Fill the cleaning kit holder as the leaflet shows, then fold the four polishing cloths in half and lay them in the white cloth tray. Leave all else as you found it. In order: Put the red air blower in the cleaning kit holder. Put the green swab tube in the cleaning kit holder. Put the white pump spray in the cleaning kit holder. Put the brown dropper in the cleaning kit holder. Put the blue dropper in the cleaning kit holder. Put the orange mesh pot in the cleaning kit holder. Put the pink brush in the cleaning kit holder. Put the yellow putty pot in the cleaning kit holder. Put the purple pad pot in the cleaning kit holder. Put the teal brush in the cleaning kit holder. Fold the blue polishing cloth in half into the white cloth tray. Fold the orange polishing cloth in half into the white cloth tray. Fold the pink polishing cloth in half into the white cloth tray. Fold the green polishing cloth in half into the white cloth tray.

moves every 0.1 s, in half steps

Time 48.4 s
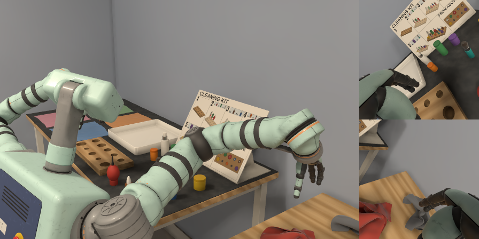C518 R579603442500600500569500573081t513490603i518589604m503590605e514586465 L418606561500600500431500427081t513510603i518411604m503410605e337598540

R500498498 L499496496m500501500
L503498494t500495501i500505501m500505500
L507500493500502500500
L514506488500506500500i500505501m500505500
L524512480500510500500t500495501i500503501m500501500
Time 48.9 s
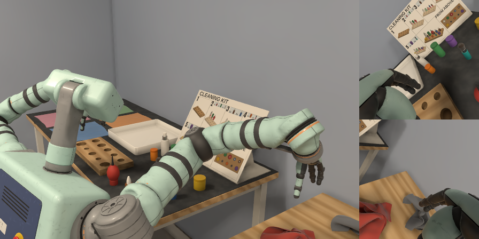C518 R579603442500600500569500573081t513490603i518589604m503590605e514586465 L421607559500600500429500430077t513505604i518416605m503416605e338597540

L533516473500514500500t500489501i500507501m500503500
R499498496 L544522467500516500500t500496501i500502500m500501500
L551526464500520498500t500493501i500504500m500503500
L553530463500522498500t500505499i500496499m500501500
L547536466500520498500m499500500
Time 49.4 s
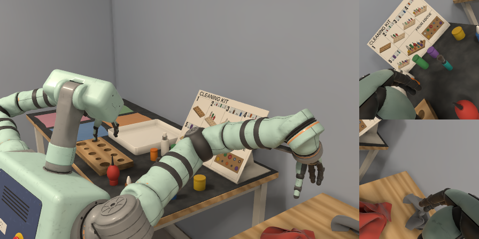C518 R579604442500600500569500573081t513490603i518589604m503590605e514586465 L434615551499600500418499443068t513500605i518420606m503418605e342588540

L538542470500514498500m500499500
L524544480500508498500
L512540488
L503530494t500501500
L500518498
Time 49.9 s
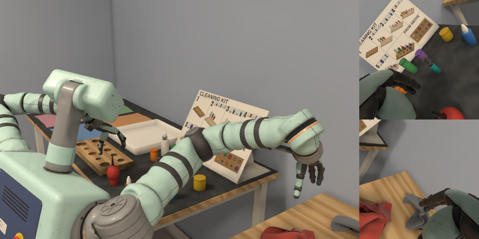C518 R579604442500600500569500573081t513490603i518589604m503590605e514586465 L439626548500600500415500447074t513504604i518417605m503417605e344583540

L498508498
hold
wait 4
L499494496
hold
hold
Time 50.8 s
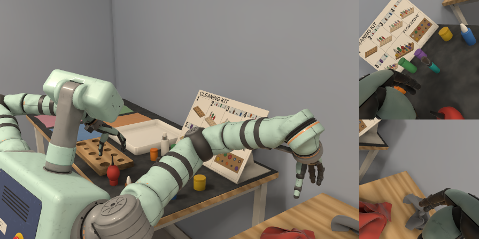C518 R579604442500600500569500573081t513490603i518589604m503590605e514586465 L439627547500600500415500447074t513504604i518417605m503417605e344584540

hold
L496500497
L496506497
L498516498
L498526498
L498536498
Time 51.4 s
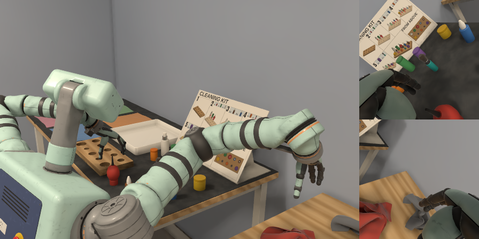C518 R579604442500600500569500573081t513490603i518589604m503590605e514586465 L439631547500600500415500447074t513504604i518417605m503417605e344584540

L498542498
L498544498
L498542498500502500500
L498536498
L498528500
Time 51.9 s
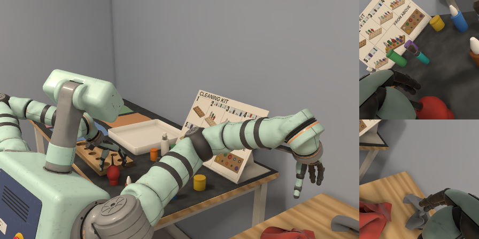C518 R579604442500600500569500573081t513490603i518589604m503590605e514586465 L439644547500600500415500448074t513504604i518417605m503417605e346583541

L498518500
L498510498
hold
hold
hold
Lt500495500i500505500m500505500
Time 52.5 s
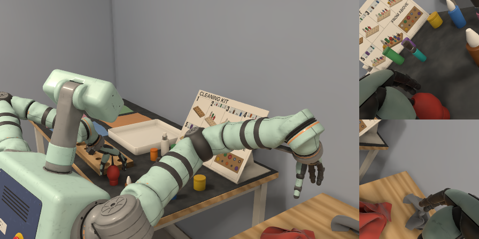C518 R579604442500600500569500573081t513490603i518589604m503590605e514586465 L439647548500600500415500448074t513504604i518417605m503417605e347582541

hold
Lt500495500i500505500m500505500
Lt500496500i500505500m500505500
Lt500495500i500505500m500505500
Lt500495500i500505500m500505500
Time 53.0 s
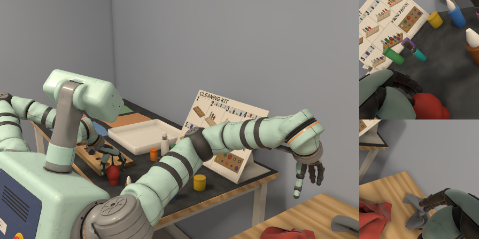C518 R579604442500600500569500573081t513490603i518589604m503590605e514586465 L439647548500600500415500448058t513496605i518426605m504426605e347582541

Lt500495500i500505500m500505500
Lt500496500i500505500m500505500
Lt500496500i500505500m500505500
Lt500496500i500505500m500505500
Lt500496500i500505500m500505500
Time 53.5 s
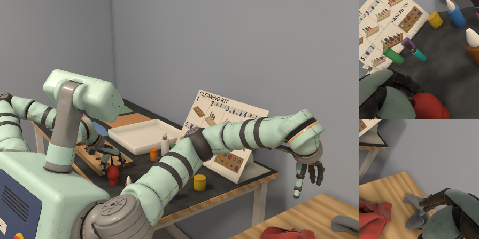C518 R579604442500600500569500573081t513490603i518589604m503590605e514586465 L439647548500600500415500448045t513491605i518433605m504433605e347582541

Lt500496500i500505500m500505500
Lt500498500i500501500m500501500
Lt500491499i500504499m500501499
Lt501484498i500508499m500503499
Lt501483498i500510499m500505499
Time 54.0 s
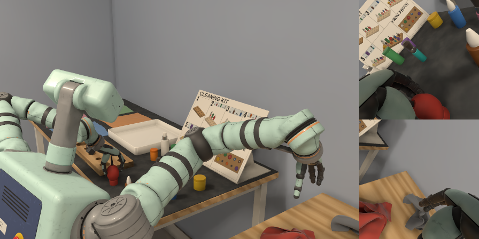C518 R579604442500600500569500573081t513490603i518589604m503590605e514586465 L439647548500600500415500448041t513488604i518435605m504434605e347582541

Lt501483497i500512498m500507499
Li499512498m500508499
Lt501483497i499512498
hold
hold
L496488497
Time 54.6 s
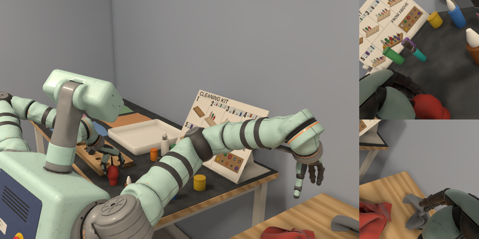C518 R579604442500600500569500573081t513490603i518589604m503590605e514586465 L439647548500600500415500448036t513486604i517438605m503437605e347582541

L498480498
L498466498
L498450502
L494440513
L489438529
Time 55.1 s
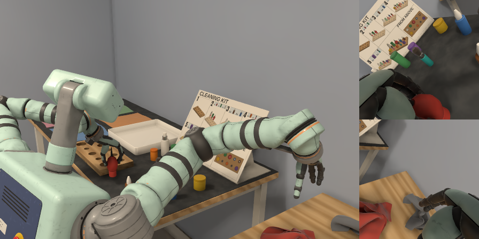C518 R579604442500600500569500573081t513490603i518589604m503590605e514586465 L438637549500600500415500448034t513485604i517438605m504438605e344586541

L483458550500496500500
L478480567500494502500t501483497i500512498m500507499
L475492575502494502500
L477494575502496500500
L477496573502496500500
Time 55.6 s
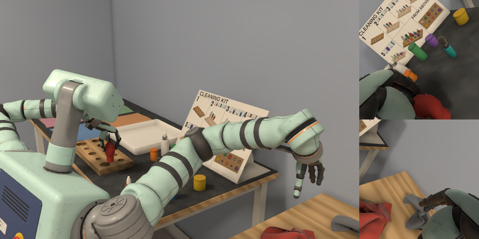C518 R579604442500600500569500573081t513490603i518589604m503590605e514586465 L433631568500600499417500445033t513485604i518440605m504439605e341592541

L475496573502494500500
L475496575
L477494573502496500500
L477494573502494500500
L477494573502494500500
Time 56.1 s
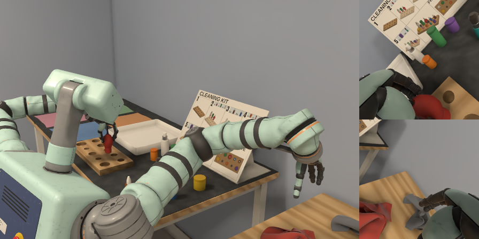C518 R579604442500600500569500573081t513490603i518589604m503590605e514586465 L427631589500600499419499441032t513484604i517440605m504440605e343589541

L475494573502496500500e537446498
L475496573502496500500e544452502
L477500571502494500500e550462507
L480504568502494500500
L485518548
